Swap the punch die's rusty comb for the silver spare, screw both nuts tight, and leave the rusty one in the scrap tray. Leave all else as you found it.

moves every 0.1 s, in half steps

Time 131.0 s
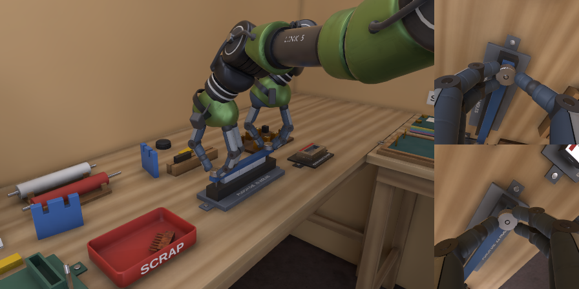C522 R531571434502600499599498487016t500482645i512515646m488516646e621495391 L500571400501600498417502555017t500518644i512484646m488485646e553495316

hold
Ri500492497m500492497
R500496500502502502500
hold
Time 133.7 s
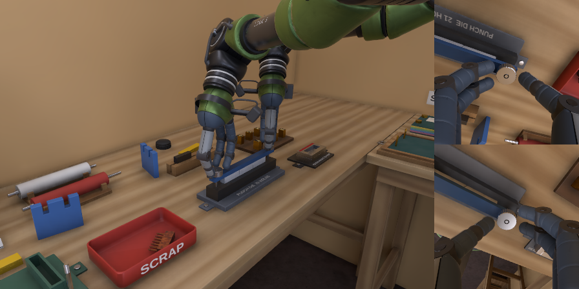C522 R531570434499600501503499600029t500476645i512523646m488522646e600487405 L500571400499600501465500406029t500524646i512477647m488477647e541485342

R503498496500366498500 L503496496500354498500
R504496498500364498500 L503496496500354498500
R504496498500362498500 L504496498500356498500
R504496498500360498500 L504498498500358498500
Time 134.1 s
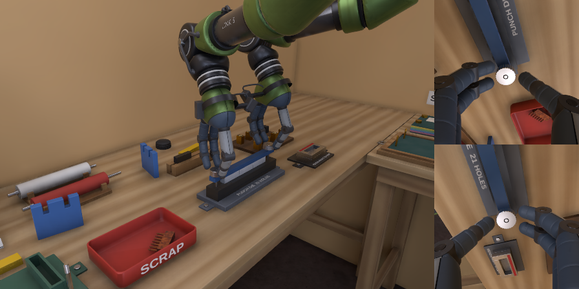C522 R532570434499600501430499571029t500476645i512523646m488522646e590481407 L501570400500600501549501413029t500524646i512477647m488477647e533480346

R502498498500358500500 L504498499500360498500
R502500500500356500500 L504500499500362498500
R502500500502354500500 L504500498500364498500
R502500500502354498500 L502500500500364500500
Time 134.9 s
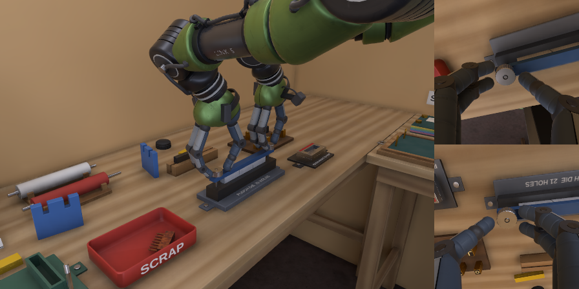C522 R531571435500600499439499421029t500476645i512523646m488522646e599489395 L501571400500600499585501553029t500524646i512477647m488477647e539490327

R502500500502396500500 L504502499502404500500
R502504500502444502500 L502504500
R500506500 L502506500
hold
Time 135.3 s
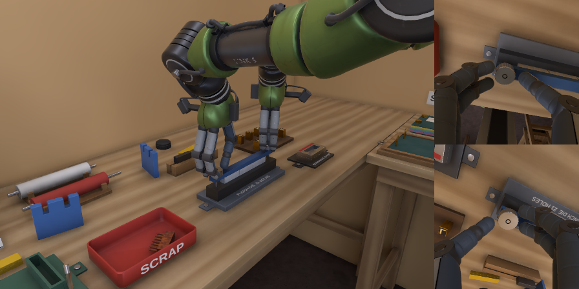C522 R531571435500600500481500402029t500476645i512523646m488522646e607492392 L501571400500600500555500583029t500524646i512477647m488477647e544492321

R500502500500500500500 L500504500
Lt500501500
hold
hold
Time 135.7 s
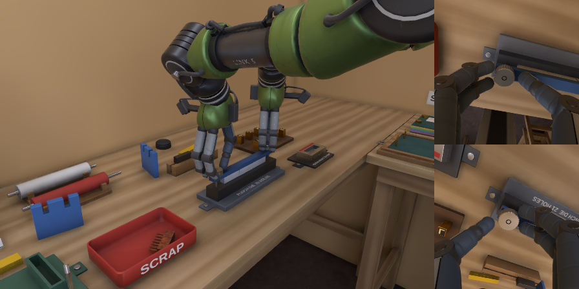C522 R531572435500600500481500402029t500476645i512523646m488522646e607492392 L501572401500600500555500583029t500523645i512477647m488477647e544492321

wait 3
R504500499m500501501
R504502499
Lt500502501
hold
hold
Rt500504500i500495500m500496500 L502500498t500495500i500505500m500505500
R504498499 L502498498
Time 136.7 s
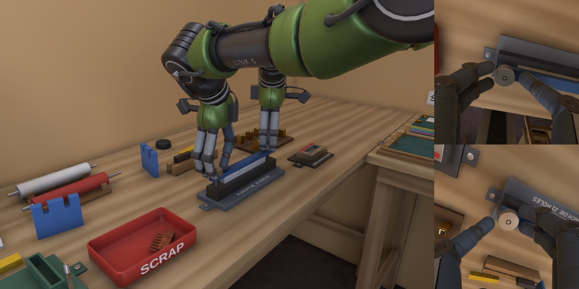C522 R531572435500600500481500402028t500477645i512522646m488522646e607492392 L501572400500600501555499583028t500523646i512478647m488478647e544492321

R504496499i500495500m500495500 Lt500494500i500506500m500506500
R502496500t500504500i500495500m500496500 L502496500t500497500i500502500m500502500
R500496500500502500500m500495500 L502498500500502500500t500492497i500507498m500507498
R500498500500504500500t500499501i500499500m500499500 L502498500500504500500t500480490i500516493m500516493
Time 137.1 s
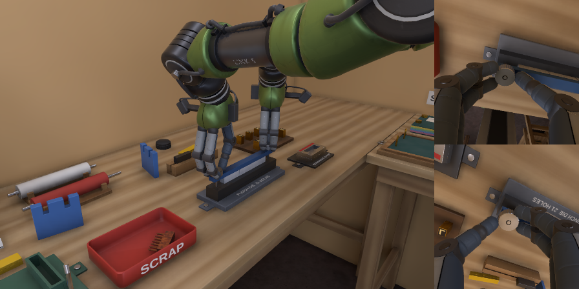C522 R531571435500600500481500402019t500482645i512518647m488518647e607492392 L501571400500600500556500583019t500518645i512482647m488482647e544493321

R502498500500512500500t500510496i500491496m500491497 L502498500500512500500t500471483i500525488m500524488
R502498500500526500500t500522489i500481492m500482492 L502496500500526500500t500473485m500523489
R502498500500540500500t500529483i500475488m500475488 L502496500500540500500t500472484i500525488m500523489
R502498498500550500500t500526485i500476489m500477489 L502496498500548500500m500524489
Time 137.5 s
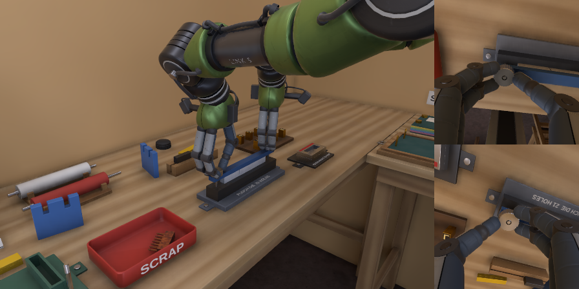C522 R531572435500600499468499405015t500484644i512517646m488516646e605491393 L501572400500600500566500575015t500515644i512483646m488484646e542492323

R502496498502554500500t500520491i500481492m500483493 L502496498500554500500
R504496498502558500500t500520491i500480492m500483493 L502496498500560500500
R504496498500562500500t500523488i500478490m500480492 L502496498502564500500
R504496498500566500500t500521490i500480492m500483493 L502496498502566500500
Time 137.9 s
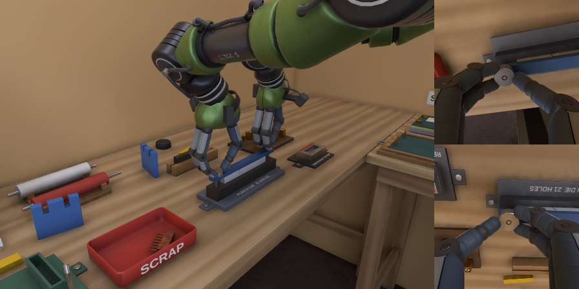C522 R532572435500600500439500421015t500484644i512516646m488516646e599489395 L501572400500600500587500549015t500516644i512483646m488484646e538490328

R502496498500570500500t500519491i500482492m500484493 L502496498500568500500
R502496498500572500500 L502496500500572500500
R502496498500574500500 L502496498500576500500
R502496498500576500500m500485494 L502496498500578498500
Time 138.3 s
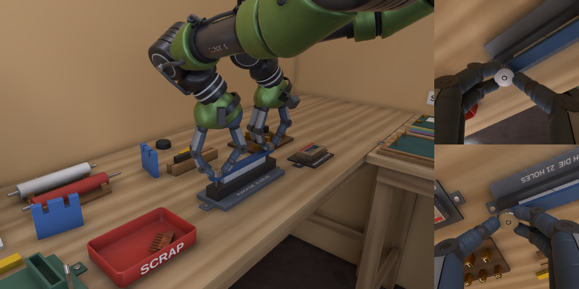C522 R532572435500600500412500453015t500484644i512516646m488515645e593485398 L501572400499600500600500510015t500515644i512483646m488484646e534486334

R502496498500580500500t500522489i500480492m500482493 L502496498500580498500
R502496498500582500500t500521490i500481492m500483493 L502496500500580500500
R502496498500582500500t500524488i500478491m500481492 L502496500500582500500
R502496498498584500500t500527485i500476489m500479490 L502494500500584500500
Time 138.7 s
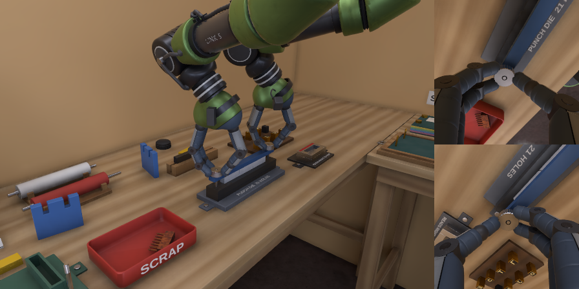C522 R532572434500600501400500499015t500484644i512516646m488515646e588482403 L501572400500600501593500463015t500516644i512484646m488484646e532482341

R500496498498584500500t500528484i500475488m500478489 L502494500498586500500
R500496498498586500500t500525487i500478490m500480491 L502496500498586500500
R500496498500586500500t500528484i500475488m500478489 L502496500500586500500
R500496498500586500500m500478490 L502494500500586500500
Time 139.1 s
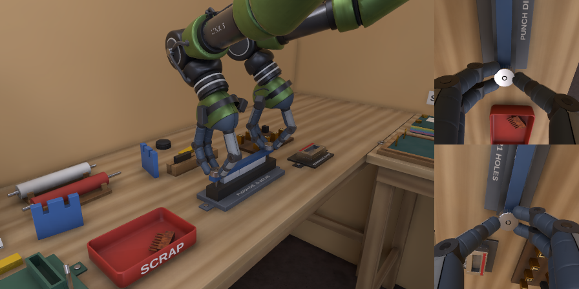C522 R532572434500600500412500548014t500484644i512516646m488515645e587480407 L501572399500600500563500423015t500516644i512484646m488484646e532480346

R500496498500586500500 L502494500500586500500
R498496498500586500500 L502496500500586500500
R498496498500586502500 L502496500500586500500
R498496498500584502500 L502496500500586500500
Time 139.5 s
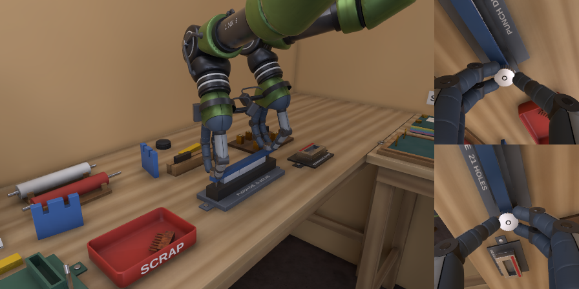C522 R532572434501600500446500584014t500484644i512516646m488515645e591482408 L500572399501600500518500402015t500516644i512484646m488484646e535480347

R498496498500582502500 L502496500500584502500
R498496500500582502500 L502496500500584502500
R498496500500580502500 L502496500500582502500
R498496500500578502500 L502496500500580502500
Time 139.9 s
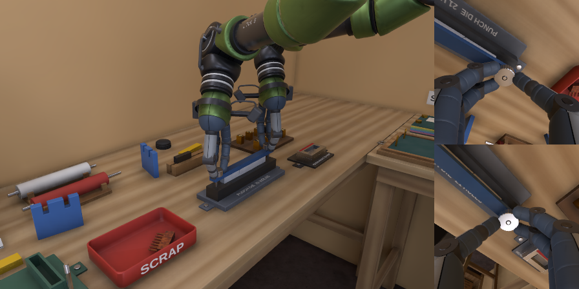C522 R532572434501600500492500600014t500484644i512516646m488515645e598486407 L500572399501600500470501405015t500516644i512484646m488484646e540484343

R498494500500576502500 L502496500500576502500
R498494500500574502500 L502496500500574502500
R498494502500572502500 L502496500500572502500
R498496502500568502500 L502496500500570502500
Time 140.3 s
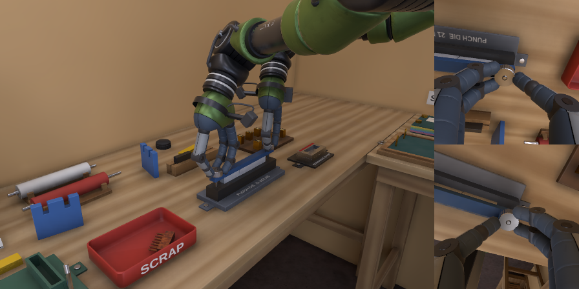C522 R531572434501600500535500594014t500484644i512516646m488515645e605489403 L500572400501600500432500427015t500516644i512484646m488484646e544487337

R500496502500566502500 L502496500500566502500
R500494502502562502500 L502496500500562500500
R500496502502558502500 L502496500500558500500
R500496502502554502500 L502494500500554500500
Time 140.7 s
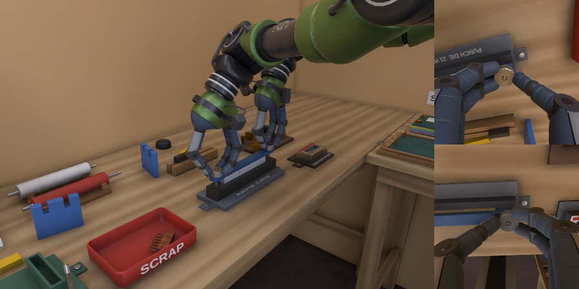C522 R531572434501600500566500575014t500484643i512514646m488517646e611492399 L500572400501600499410501456015t500516644i512483646m488485646e547490332

R502496500500544500500t500527485i500478489m500475488 L502494498502544502500
L502494498502528502500
R506498497500512500500t500525487m500472487
Rt500522488i500479489m500473487
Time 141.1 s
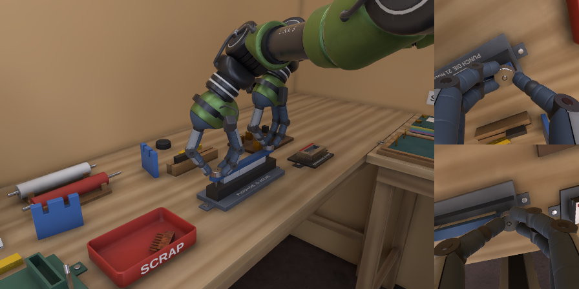C522 R530571434500600499580501561008t500490640i512512645m488518647e613493398 L500572400500600500403500474015t500516644i512484646m488485646e549492328

hold
hold
L502496498500506502500
L502496498500514502500
